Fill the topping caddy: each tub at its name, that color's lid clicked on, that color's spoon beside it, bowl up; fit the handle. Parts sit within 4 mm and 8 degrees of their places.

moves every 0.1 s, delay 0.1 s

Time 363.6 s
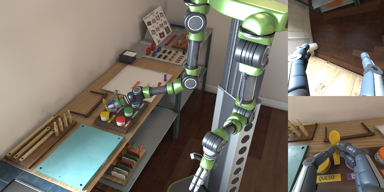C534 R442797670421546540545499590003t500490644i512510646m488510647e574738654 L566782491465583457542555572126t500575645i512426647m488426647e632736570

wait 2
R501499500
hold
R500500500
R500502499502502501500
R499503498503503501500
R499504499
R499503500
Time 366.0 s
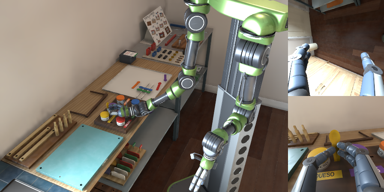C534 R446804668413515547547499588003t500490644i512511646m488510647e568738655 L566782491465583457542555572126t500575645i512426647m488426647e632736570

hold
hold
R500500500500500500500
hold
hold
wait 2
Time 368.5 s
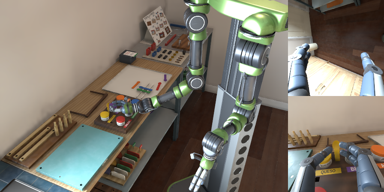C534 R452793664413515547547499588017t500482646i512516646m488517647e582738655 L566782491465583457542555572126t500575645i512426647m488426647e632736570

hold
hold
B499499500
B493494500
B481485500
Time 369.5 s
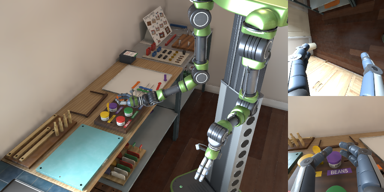C534 R462791683413514547548499588017t500482646i512516646m488517647e592738672 L576782510465583457542556572126t500575645i512426647m488426647e641736588

B491493500
R496500491
hold
hold
hold
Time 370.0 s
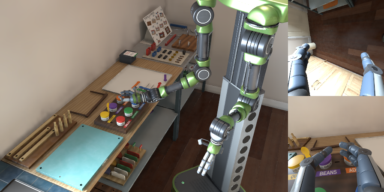C534 R464791688413515547547498588017t500482646i512516646m488517647e595738679 L578783514465583457542555572126t500575645i512426647m488426647e644737593

hold
hold
hold
hold
hold
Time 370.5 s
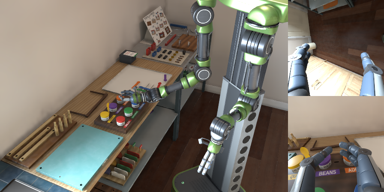C534 R465791690413515547547499588017t500482646i512516646m488517647e595738679 L579782516465583457542556572126t500575645i512426647m488426647e644736594

hold
hold
R503499503t500499500i500501500
R508500510501502500500t500496500i500505500m500504500
R515502519503503500500
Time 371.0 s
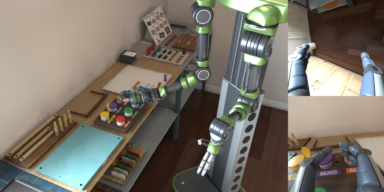C534 R465791689413515547547499588018t500482646i512517646m488517647e595738679 L578782515465583457542555572126t500575645i512426647m488426647e644736594

R526505533511503499500
R536507546519503499500
R541507553527500498500t500499500
R542508554532498497500
R540507551533496494500
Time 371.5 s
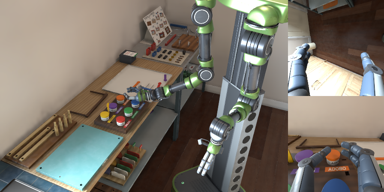C534 R476793704415506552550481584026t500478646i512521646m488521647e601737675 L578782515465583457542555572126t500575645i512426647m488426647e644736594

R539508548532496491500
R537507548530496488500
R537507548528495485500
R539506551528494481500
R541506553528492476500
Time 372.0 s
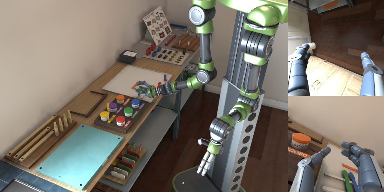C534 R492796725411494544538438568026t500478646i512521646m488521647e599736665 L578782515465583457542555572126t500575645i512426647m488426647e644736594

R542506556528489470500
R543505557526487465500
R542504557525485461500
R541504556522484459500
R539503555520484456500
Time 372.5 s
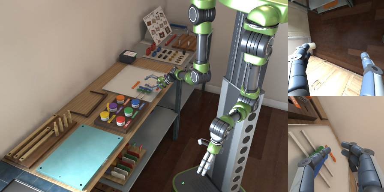C534 R510799748406519529493408539026t500478646i512521646m488521647e590737665 L578782515465583457542555572126t500575645i512426647m488426647e644736594

R537502553517484455500
R535501552514486453500
R534501551512488452500
R532501550509490450500
R531502549505492450500
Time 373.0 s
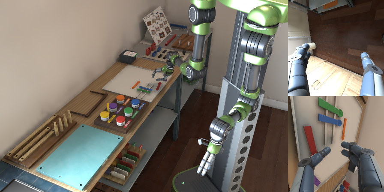C534 R528802770432571520429430508026t500478646i512521646m488521647e584738681 L578782516465583457542555572126t500575645i512426647m488426647e644736594

R530503550500496453500
R529505550496500459500
R524507543493502470500
R519509532492503480500
R511511519493502489500
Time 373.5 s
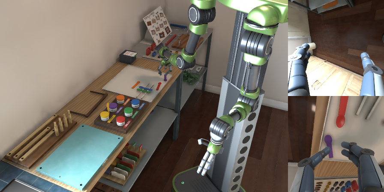C534 R543806792488598516401487503026t500478646i512521646m488521647e570733708 L578782516465583457542555572126t500575645i512426647m488426647e644736594

R506511509495502495500
R502507502
hold
hold
hold
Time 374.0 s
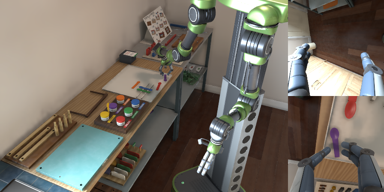C534 R546810796498600509400497506026t500478646i512521646m488521647e566727719 L578782516465583457542555572126t500575645i512426647m488426647e644736594

hold
R500507500500499500500
R500514500
R500517499
R501515499t500505500i500496500m500495500
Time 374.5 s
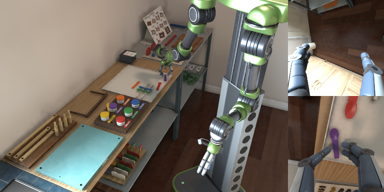C534 R546812797498600509400498505026t500478646i512521646m488521647e565727720 L578782516465583457542555572126t500575645i512426647m488426647e644736594

R501513499i500495500
R501511499t500505500m500494500
Rt500505500i500495500m500494500
R501503499t500505500i500495500m500494500
Rt500505500i500495500m500494500
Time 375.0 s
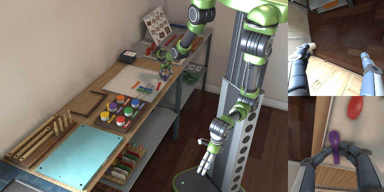C534 R546818797498600509400498505014t500484646i512516647m488514647e564725722 L578782516465583457542555572126t500575645i512426647m488426647e644736594

Rt500502499i500499499m500498499
Rt500506497i500496498m500495497
hold
Rt500506498i500495499m500495499
hold
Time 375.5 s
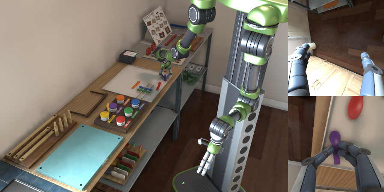C534 R546818797498600509400498505008t500488644i512514646m488510645e563725723 L578782516465583457542555572126t500575645i512426647m488426647e644736594

hold
R501501499t500503499m500497499
Rt500504499i500496499
Rt500505498i500495498m500496498
Rm500495498
Rt500506498i500494498m500494498
Rt500507497i500494498m500493497
R501500499
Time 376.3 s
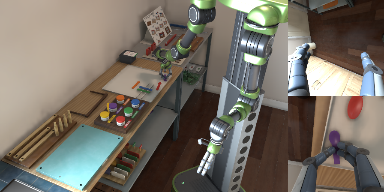C534 R546818797498600509400498505004t500490644i512512646m488510646e563725723 L578782516465583457542555572126t500575645i512426647m488426647e644736594

R501494499t500509496i500494497m500492496
R501488499
R501483499502500501500t500510496i500493498m500491496
R501482499505500502500t500511495i500492497m500490496
R500484496507500504500
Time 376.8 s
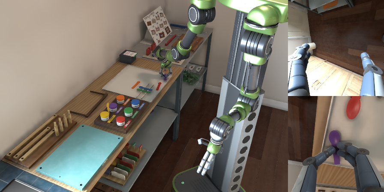C534 R546815797498600509400497505004t500490644i512510645m488510646e565726720 L578782516465583457542555572126t500575645i512426647m488426647e644736594

R496485493509499505500t500512494i500491496m500489495
R488485483511498509500
R479485473513497513500
R469485460515500522500
R462484451515503530500
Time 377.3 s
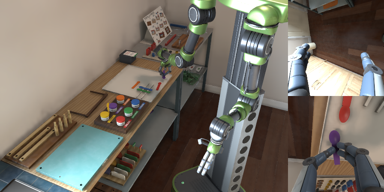C534 R542808792487596523401486502003t500490644i512510645m488510646e571734705 L578782516465583457542556572126t500575645i512426647m488426647e644736594

R458484446512508538500
R455484444508511543500
R453485444502514544500
R452486444497516544500
R452486445492516543500
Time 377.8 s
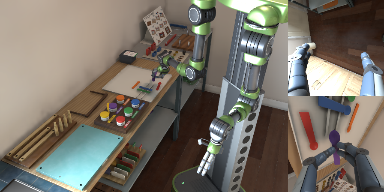C534 R522801770445572542422437507003t500490644i512510645m488510646e586738677 L578782515465583457542555572126t500575645i512426647m488426647e644736594

R452486444487516541500
R451486444482516539500
R451486444478515538500
R450486445474515536500
R450486445471514534500
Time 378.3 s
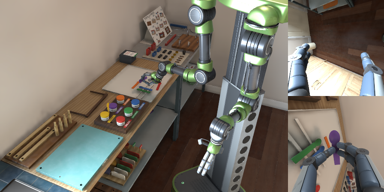C534 R498793743421538549482410540003t500490644i512510645m488510646e600736665 L578782515465583457542555572126t500575645i512426647m488426647e644736594

R450486445467514531500
R450486445464513528500
R450485445461512525500
R450485446459512523500
R450486446458511519500
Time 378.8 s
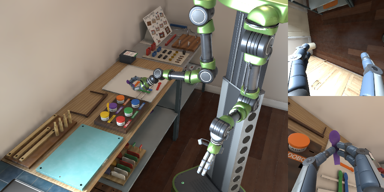C534 R476786719418528550529444578003t500490644i512510645m488510646e602736672 L578782515465583457542555572126t500575645i512426647m488426647e644736594

R451488447458510516500
R455496451465506510500
R461506458473503505500
R472519471484500500500
R483529482491500497500
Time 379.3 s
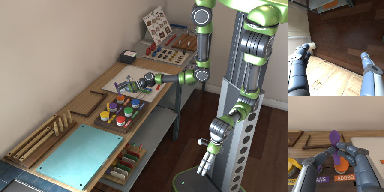C534 R458784699419538544545493589003t500490644i512510645m488510646e593738678 L578782515465583457542555572126t500575645i512426647m488426647e644736594

R493531492496499497500
R498526497
R501515500
hold
R501501500
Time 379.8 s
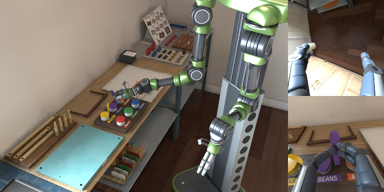C534 R454796694420544540544499590003t500490644i512510645m488510646e586738679 L578782515465583457542555572126t500575645i512426647m488426647e644736594

hold
hold
hold
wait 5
R500502501501501500500
R500504501502501501500
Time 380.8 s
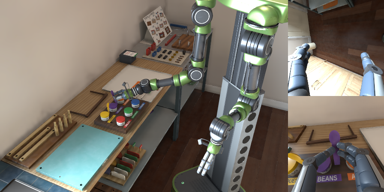C534 R453796694420544540544499590003t500490644i512510645m488510646e585738679 L578782515465583457542555572126t500575645i512426647m488426647e644736594

R499505501
R499504501
R499503501
R500503501
R500503501
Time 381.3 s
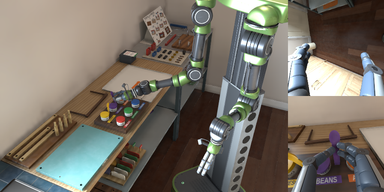C534 R453798695419542541545498589003t500490644i512510645m488510646e584738679 L578782515465583457542555572126t500575645i512426647m488426647e644736594

R501503500501500502500
R504502498503500507500
R508502496505500511500
R511504495507500515500
R513506494508500517500
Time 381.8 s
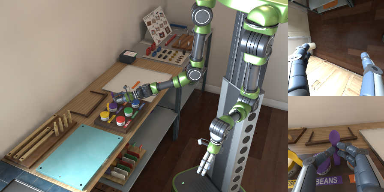C534 R454799694416534543545498589003t500490644i512511645m488510646e584738679 L578782515465583457542555572126t500575645i512426647m488426647e644736594

R512507496508500516500
R510506498506501513500
R506506500504501509500
R504506500
R502504501
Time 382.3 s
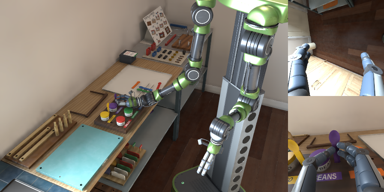C534 R457802692412513545545499589003t500490644i512511645m488510646e580738679 L578782515465583457542555572126t500575645i512426647m488426647e644736594

hold
hold
R501500500
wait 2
Rt500510496i500493497m500490496
Rt500503499i500498499m500496498
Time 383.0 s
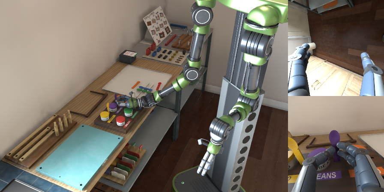C534 R458803692412512545545499589003t500490644i512511645m488510646e579738679 L578782515465583457542555572126t500575645i512426647m488426647e644736594

Rt500495501i500504501m500504500
Rt500493501i500506501m500506500
Rt500492502m500507501
hold
R505498498t500494501i500506501m500508501
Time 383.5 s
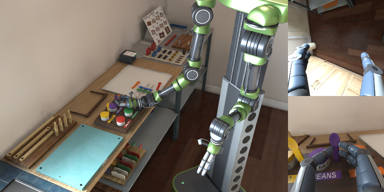C534 R458803692412512545545499589015t500483645i512516646m488515646e579738679 L578782515465583457542555572126t500575645i512426647m488426647e644736594

R512495495i500505500m500508500
R517493492t500497500m500506500
R517491492m500501500
R514489494
R509488496
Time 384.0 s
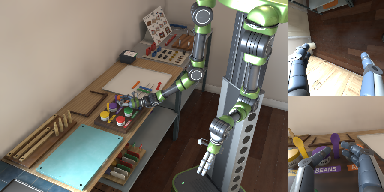C534 R463801690412512545545499589026t500479646i512521646m488522647e585738679 L578782515465583457542555572126t500575645i512426647m488426647e644736594

R505488499t500499500
R503488502500500501500
R504490510498502502500
R508492523495504501500
R510495534488506500500
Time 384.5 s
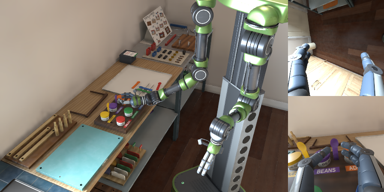C534 R465796691412512546546501589026t500478646i512521646m488521647e591738679 L578782515465583457542555572126t500575645i512426647m488426647e644736594

R512498542481506498500
R513500545476506496500
R513501545474506494500
R513503545473506493500
R513504544473507491500
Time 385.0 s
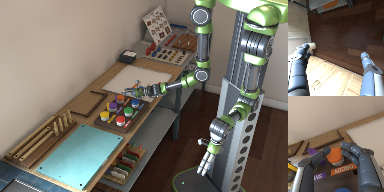C534 R470796711418534546555527579026t500478646i512521646m488521647e595738675 L578782515465583457542555572126t500575645i512426647m488426647e644736594

R513504544473508490500
R512503544474509488500
R512503544474510487500
R512504544474512486500
R512504545474514485500
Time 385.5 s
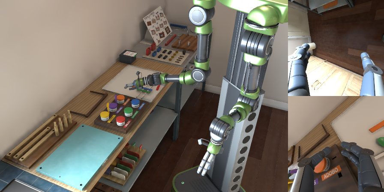C534 R475799728430561538569542559026t500478646i512521646m488521647e593738674 L578782515465583457542555572126t500575645i512426647m488426647e644736594

R512504544474516484500
R512503545474518483500
R512504544474521482500
R512504544475524482500
R512504544475527482500
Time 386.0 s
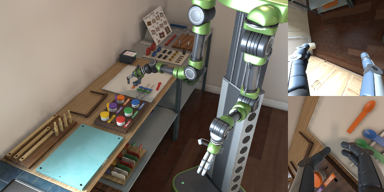C534 R480801748457587523590539522026t500478646i512521646m488521647e583738681 L578782515465583457542555572126t500575645i512426647m488426647e644736594

R511504545475531482500
R511504546475534482500
R512507547478534482500
R512511547481531484500
R511514539486524487500
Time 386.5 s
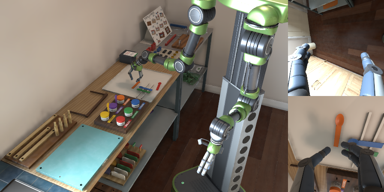C534 R486805769491600499593508464026t500478646i512521646m488521647e565733701 L578782516465583457542555572126t500575645i512426647m488426647e644736594

R508514525491514491500
R505511511
R502506503
R501501499500500500500
R501499499
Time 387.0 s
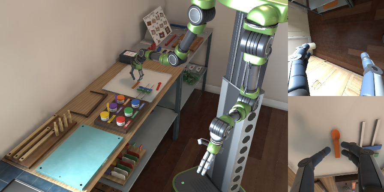C534 R488810776498600491588498452026t500478646i512521646m488521647e559729709 L578782516465583457542555572126t500575645i512426647m488426647e644736594

hold
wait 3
R501499499
hold
R502498498
R502498498
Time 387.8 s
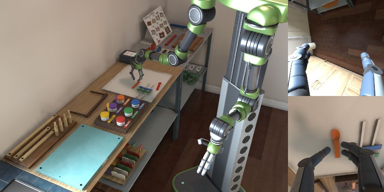C534 R488810776498600491588498453026t500478646i512521646m488521647e559729709 L578782516465583457542555572126t500575645i512426647m488426647e644736594

hold
hold
hold
R501506499500501500500
R501514498
R502518498
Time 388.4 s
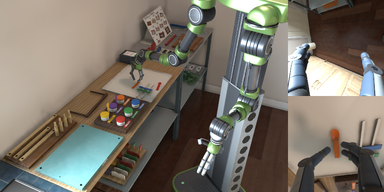C534 R488812775498600491588497452026t500478646i512521646m488521647e558729709 L578782516465583457542555572126t500575645i512426647m488426647e644736594

R502516498t500505500i500496500m500495500
R502513499t500506500
R501510499t500506500i500496500m500494500
R501506499t500506500i500495500m500494500
Rt500506500m500494500
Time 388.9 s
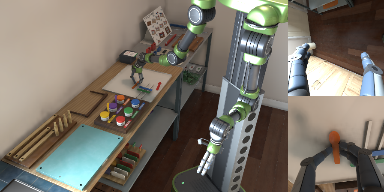C534 R488818775498600491588497452016t500483646i512517646m488516647e557728711 L578782516465583457542555572126t500575645i512426647m488426647e644736594

Rt500506500i500495500m500494500
Rt500502500i500499500m500499500
Rt500506497i500495498m500496498
hold
Rt500507497i500494498m500495498
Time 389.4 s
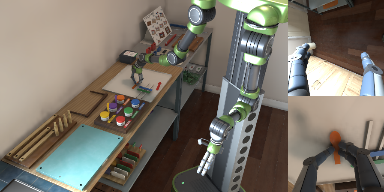C534 R488818775498600491588498452005t500490644i512513646m488510646e557728711 L578782516465583457542555572126t500575645i512426647m488426647e644736594

hold
Rt500505498m500495498
Rt500506498i500495499m500494498
Rt500507498i500494499m500493498
hold
Rt500508497i500493498m500492497
Rt500509496
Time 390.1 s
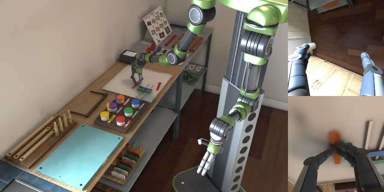C534 R488818775498600491588498452003t500491645i512511646m488511647e557728711 L578782516465583457542555572126t500575645i512426647m488426647e644736594

Rt500510495i500493497m500491496
R501500500
R501493500t500512495i500492497m500489496
R501486500
R501481500501500501500t500513494i500491496m500488495
R501481498503499503500t500514493i500490496m500487494
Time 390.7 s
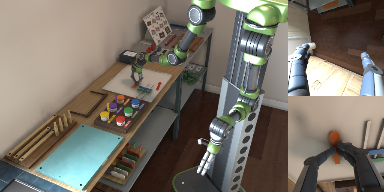C534 R488815775498600491588498452003t500491645i512511646m488511647e558729710 L578782516465583457542555572126t500575645i512426647m488426647e644736594

R500482493505497504500
R497483487508493505500
R493483477514482506500
R489483467520472507500
R486483460524465507500
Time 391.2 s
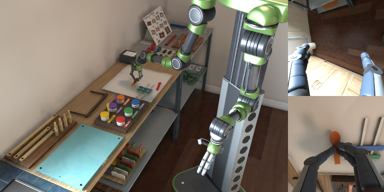C534 R486807769490599506595511470003t500491645i512511646m488511647e566734699 L578782516465583457542555572126t500575645i512426647m488426647e644736594

R486484457526462507500
R485485457528461508500
R485487456529461509500
R484487456530462510500
R484487455530464510500
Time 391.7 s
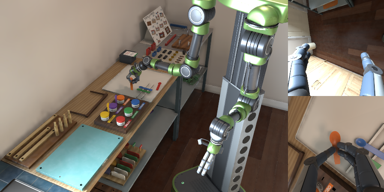C534 R479801752470590532594522527003t500491645i512511646m488511647e576738686 L578782515465583457542555572126t500575645i512426647m488426647e644736594

R484486454531466511500
R484486454531467513500
R484487455531469514500
R484488456530472514500
R485492458524476512500
